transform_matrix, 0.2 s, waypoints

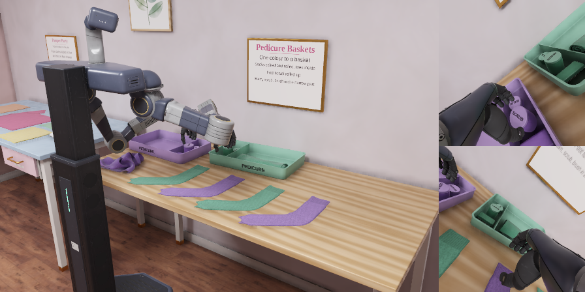R 472 -260 151, 0 1 -100, 100 -1 0, 55, tips 15 11 124, 21 82 126, 4 82 126, -12 82 121, -27 85 109. L 587 46 101, 7 -1 -100, -100 4 -7, 58, tips 15 -10 124, 21 -83 126, 4 -83 125, -13 -84 122, -28 -86 109. Base. Camera -918 -1313 751, 75 58 -32, 60 -80 -2
right matrix: 0.012 1.000 0.003 0.472 1.000 -0.013 0.007 -0.260 0.008 0.003 -1.000 0.151; gripper: 0.055; thumb: 0.015 0.011 0.124; index: 0.021 0.082 0.126; middle: 0.004 0.082 0.126; ring: -0.012 0.082 0.121; little: -0.027 0.085 0.109
left matrix: -0.043 -0.997 0.070 0.587 -0.999 0.043 -0.008 0.046 0.005 -0.070 -0.998 0.101; gripper: 0.058; thumb: 0.015 -0.010 0.124; index: 0.021 -0.083 0.126; middle: 0.004 -0.083 0.125; ring: -0.013 -0.084 0.122; little: -0.028 -0.086 0.109
base: 0.000 0.000 0.000

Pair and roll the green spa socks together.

right matrix: 0.013 1.000 0.003 0.472 1.000 -0.013 0.007 -0.260 0.007 0.003 -1.000 0.151; index: 0.021 0.081 0.126
left matrix: -0.100 -0.993 0.062 0.576 -0.995 0.099 -0.008 0.044 0.001 -0.062 -0.998 0.131; gripper: 0.059; index: 0.021 -0.083 0.125; ring: -0.012 -0.083 0.122
